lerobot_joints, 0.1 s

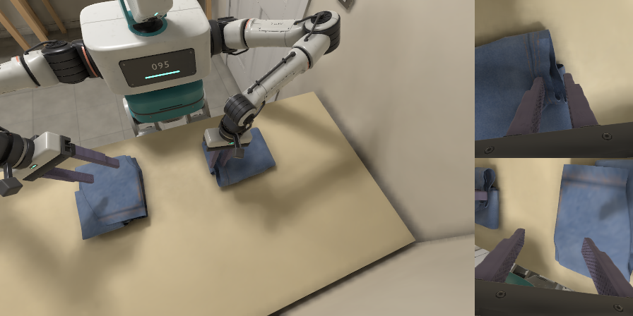R joints 110 77 -87 117 -54 86 -132, 358 -230 936, 0 50 -86, -4 -86 -50, 85. L joints -59 144 64 116 114 -62 66, 389 87 832, 0 -21 -98, -6 -98 21, 30. Torso joints 211. Base. Camera 704 -29 1521, -40 24 -89, 37 93 9
{"right_j1.pos": 109.5, "right_j2.pos": 76.9, "right_j3.pos": -87.3, "right_j4.pos": 117.3, "right_j5.pos": -54.1, "right_j6.pos": 85.7, "right_j7.pos": -132.2, "right_grip.pos": 67, "left_j1.pos": -58.8, "left_j2.pos": 143.6, "left_j3.pos": 63.5, "left_j4.pos": 116.2, "left_j5.pos": 114.3, "left_j6.pos": -62.0, "left_j7.pos": 66.1, "left_grip.pos": 23, "t1.pos": 211.2, "forward.pos": 0.0, "left.pos": 0.0, "turn_left.pos": 0.0}

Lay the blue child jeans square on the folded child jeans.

{"right_j1.pos": 109.5, "right_j2.pos": 76.9, "right_j3.pos": -87.3, "right_j4.pos": 117.3, "right_j5.pos": -54.1, "right_j6.pos": 85.7, "right_j7.pos": -132.2, "right_grip.pos": 67, "left_j1.pos": -60.0, "left_j2.pos": 143.8, "left_j3.pos": 64.2, "left_j4.pos": 116.1, "left_j5.pos": 114.6, "left_j6.pos": -59.4, "left_j7.pos": 66.1, "left_grip.pos": 23, "t1.pos": 211.2, "forward.pos": -0.1, "left.pos": 0.0, "turn_left.pos": 0.0}
